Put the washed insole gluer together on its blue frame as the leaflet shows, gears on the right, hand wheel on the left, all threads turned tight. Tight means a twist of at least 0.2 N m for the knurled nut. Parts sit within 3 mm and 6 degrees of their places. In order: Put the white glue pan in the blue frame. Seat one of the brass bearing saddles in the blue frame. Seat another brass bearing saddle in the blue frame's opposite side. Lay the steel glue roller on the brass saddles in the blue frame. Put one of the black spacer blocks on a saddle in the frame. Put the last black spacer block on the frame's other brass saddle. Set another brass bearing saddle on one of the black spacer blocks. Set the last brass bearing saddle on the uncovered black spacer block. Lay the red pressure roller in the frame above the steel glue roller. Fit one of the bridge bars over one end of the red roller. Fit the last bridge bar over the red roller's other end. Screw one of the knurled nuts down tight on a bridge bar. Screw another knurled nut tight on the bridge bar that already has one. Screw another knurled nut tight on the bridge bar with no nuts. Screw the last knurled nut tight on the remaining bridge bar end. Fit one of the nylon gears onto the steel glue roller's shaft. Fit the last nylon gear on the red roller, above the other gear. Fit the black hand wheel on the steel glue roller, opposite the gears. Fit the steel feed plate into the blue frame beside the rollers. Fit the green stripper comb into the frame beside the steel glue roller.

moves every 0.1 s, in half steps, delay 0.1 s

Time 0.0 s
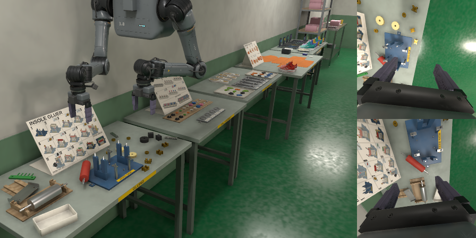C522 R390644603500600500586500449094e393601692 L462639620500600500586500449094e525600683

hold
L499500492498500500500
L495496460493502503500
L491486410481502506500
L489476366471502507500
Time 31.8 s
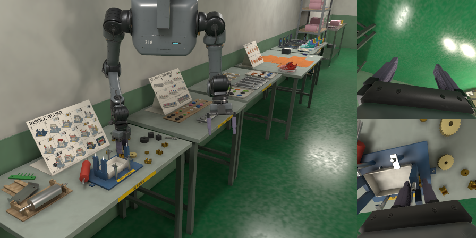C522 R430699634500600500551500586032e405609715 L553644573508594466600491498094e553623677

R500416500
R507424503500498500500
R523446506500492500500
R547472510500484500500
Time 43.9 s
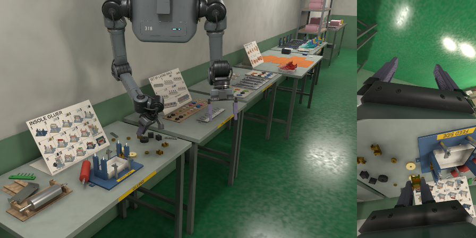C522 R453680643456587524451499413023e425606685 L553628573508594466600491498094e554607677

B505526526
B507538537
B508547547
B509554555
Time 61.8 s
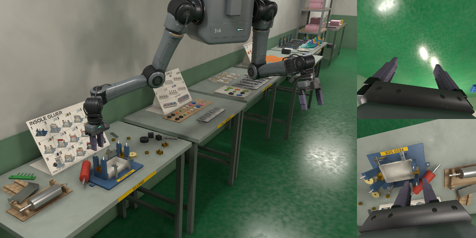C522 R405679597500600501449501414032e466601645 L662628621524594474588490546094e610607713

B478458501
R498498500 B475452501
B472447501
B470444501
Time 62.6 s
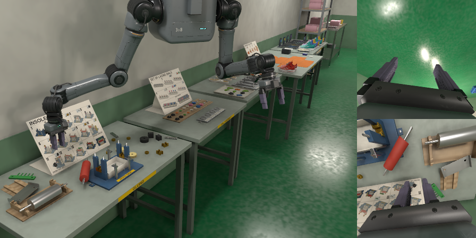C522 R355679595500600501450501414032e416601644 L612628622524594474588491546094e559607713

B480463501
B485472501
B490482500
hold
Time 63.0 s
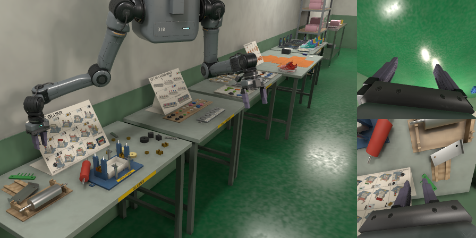C522 R338678595500600501450500413032e401601643 L595628622524594474588491547094e544607713

hold
hold
hold
hold
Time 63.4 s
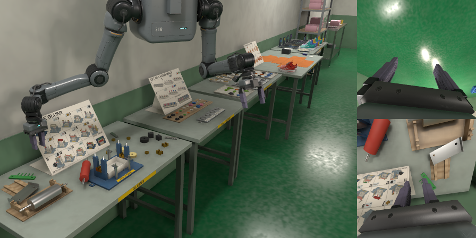C522 R338679595500600501450501413032e401601643 L595628622524594474588490547094e544607713

hold
hold
R500508500e500508500 L500508500e500508500
R500524500e500524500 L500524500e500524500
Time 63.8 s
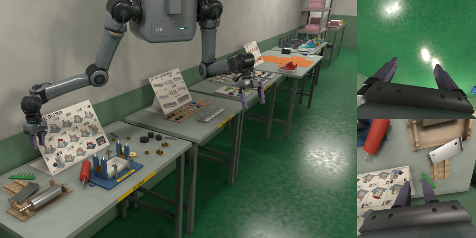C522 R338679595500600501450500413032e401602643 L595629622524594474588491547094e544607713

R500540500e500538500 L500540500e500538502
R500548500e498540502 L500548500e498542502
R500550500e496540503 L500550500e498540502
R500546500e498540502 L500546500e498540502
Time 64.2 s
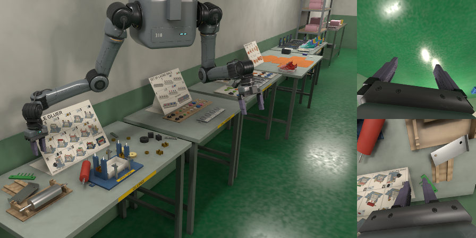C522 R338690595500600501450501413032e400610644 L595639622524594474588490547094e544616713

R500538500e502540500 L500538500e500540500
R500524500e505542495 L500524500e501540496
hold
hold
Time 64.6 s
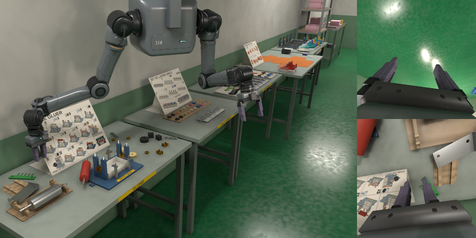C522 R338695595500600500450500413032e401617643 L595645622524594474588490547094e544623713

hold
hold
hold
R504494491498492500530
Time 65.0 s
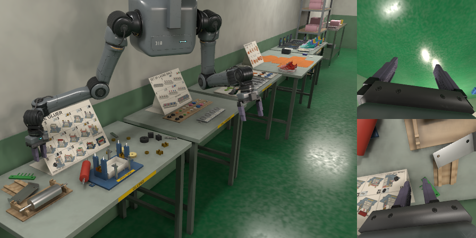C522 R338695595500600501450501413032e401618643 L595645622524594474588490547094e544623713

R510490478494480503500
R520498454491458508500
R530510433488440512500
R534516422486432515500
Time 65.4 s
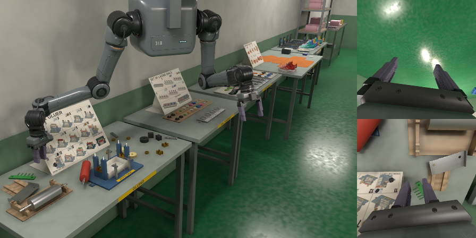C522 R342695585495600494478493403042e400617646 L595645622524594474588490547094e544623713

R536520422487428517500
R536520420487426519500
R536522420488428523500
R536522420490430524500
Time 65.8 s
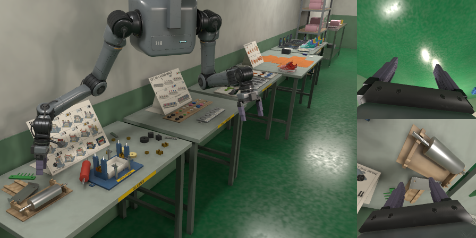C522 R350699567488597480534485407062e394614649 L595645622524594474588490547094e544623713

R536522422493430526500
R534520422493432530500
R531518427493438530500
R524514445496452523500
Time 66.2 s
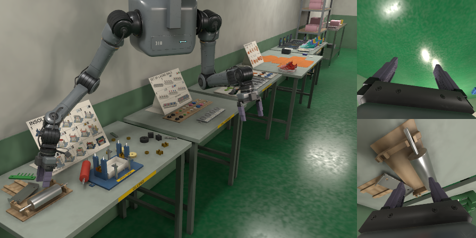C522 R357704552481593469574493433062e389611645 L595645622524594474588490547094e544623713

R516508464497470517500
R507504482498486509500
R503502493498494502500
hold
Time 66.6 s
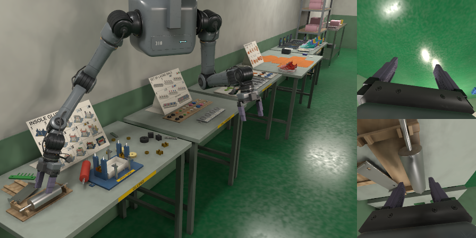C522 R360705545479591463586500450062e386610641 L595645622524594474588490547094e544623713

hold
hold
R500516498
R500532498500502500500
R502536498
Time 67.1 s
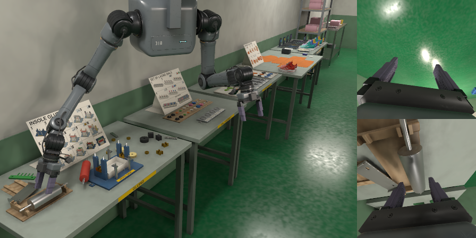C522 R359708545479591464586500449062e387610639 L595645622524594474588491547094e544623713

R502534500
R500528500
R500522500
R500512500
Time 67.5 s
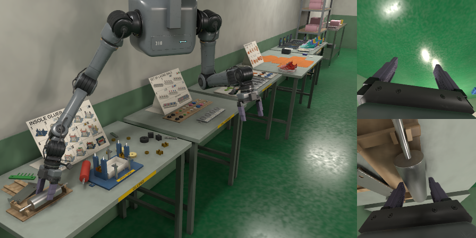C522 R360715545479591464586500449062e389611634 L595645622524594474588490547094e544623713

hold
hold
R500500500500500500474
hold
hold
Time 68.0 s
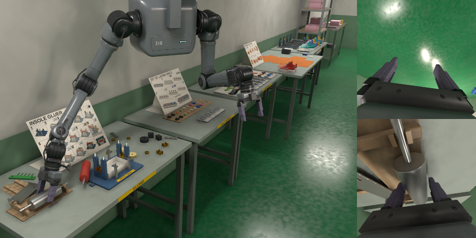C522 R360716545478591463586500449062e389611634 L595645622524594474588490547094e544623713

hold
hold
hold
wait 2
R500478500
